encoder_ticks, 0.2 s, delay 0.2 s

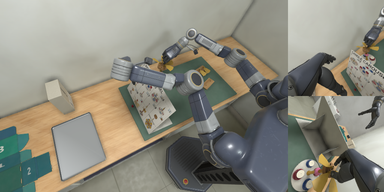R joints 16 89 -75 38 118 -74 -88, 669 -50 236, 31 16 -94, -17 98 12, 8, tips 15 30 124, 15 63 125, 7 44 74, -10 41 66, -21 40 59. L joints -9 112 75 59 -55 -107 -57, 602 290 418, 2 -23 -97, -93 35 -10, 96, tips 15 12 123, 21 -106 124, 4 -106 125, -13 -107 122, -28 -104 102. Torso joints 565. Base. Camera 198 537 981, 39 -33 -86, -60 -80 4
2235,3062,1197,2475,3390,1212,1042,8,15,30,124,15,63,125,7,44,74,-10,41,66,-21,40,59,1951,3318,2899,2724,1421,832,1405,96,15,12,123,21,-106,124,4,-106,125,-13,-107,122,-28,-104,102,565,0,0,2048

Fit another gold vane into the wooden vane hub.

2220,3046,1205,2450,3390,1203,1005,9,15,30,124,15,64,125,6,44,73,-10,41,65,-22,40,59,1951,3318,2899,2724,1421,832,1405,96,15,12,123,21,-106,124,4,-106,125,-13,-107,122,-28,-104,102,565,0,0,2048
